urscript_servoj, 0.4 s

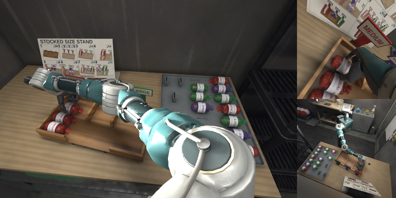R joints 65 21 -58 45 37 -88 88, 700 -226 888, -11 26 -96, 35 -89 -28, 39, tips 15 10 124, 15 84 126, 6 45 63, -10 43 56, -22 42 51. Torso joints 754. Base. Head -55 48. Camera 101 -68 1473, 38 -55 -75, -82 -57 0
servoj([1.1348, 0.3606, -1.0113, 0.7867, 0.6474, -1.5294, 1.5281])
rq_move(151)
set_thumb([0.015, 0.010, 0.124])
set_index([0.015, 0.084, 0.126])
set_middle([0.006, 0.045, 0.063])
set_ring([-0.010, 0.043, 0.056])
set_little([-0.022, 0.042, 0.051])
set_torso([0.754])
set_base([0.000, 0.000, 0.0000])
set_head([-0.9597, 0.8376])

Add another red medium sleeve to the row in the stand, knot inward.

servoj([1.1341, 0.3681, -1.0061, 0.8554, 0.6463, -1.5832, 1.5606])
rq_move(138)
set_thumb([0.014, 0.006, 0.124])
set_index([0.015, 0.083, 0.126])
set_little([-0.021, 0.042, 0.051])
set_base([0.000, 0.000, 0.0001])
set_head([-0.9582, 0.8372])
